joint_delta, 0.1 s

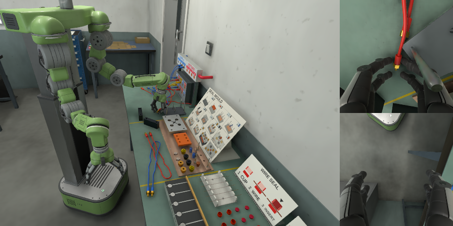R joints 34 -17 62 66 56 -143 -13, 406 -420 52, 0 0 -100, 82 57 0, 126, tips 18 -74 147, 18 74 147, -18 74 147, -18 -74 147. L joints 7 -20 68 53 53 -138 -145, 450 239 17, -11 -2 -99, 98 -19 -11, 18, tips 19 17 146, 18 -17 147, -18 -17 147, -18 17 146. Torso joints 700. Base. Camera 787 -938 756, -17 83 -52, 97 24 6

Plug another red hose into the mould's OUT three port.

L500500500500500500500495t500496500i500505500m500505500r500495500 B500500500
